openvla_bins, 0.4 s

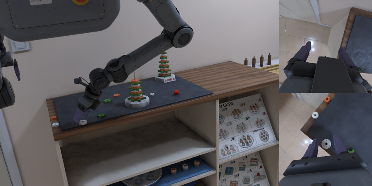R -252 101 1188, -45 74 49, 37 -35 86, 51. L -599 -62 1240, -1 81 58, 93 -21 31, 94. Base. Camera 513, -10 -94 -34

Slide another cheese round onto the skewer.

129 136 130 128 126 127 140 128 128 128 128 128 128 255 128 128 128
